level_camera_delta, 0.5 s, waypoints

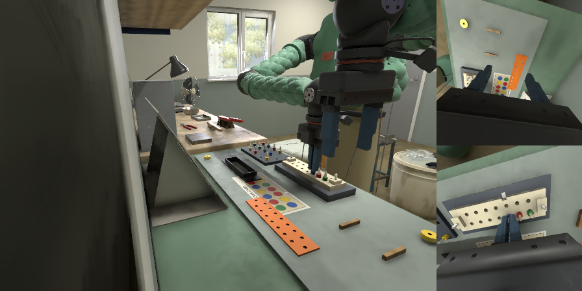R 274 264 615, 0 100 0, 36 0 -93, 5. L 216 121 366, 0 100 0, -93 0 -35, 72. Base. Camera 1193, -1 30 95, 100 3 0

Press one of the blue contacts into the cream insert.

R500510500500500500495 L500500500 B500500500
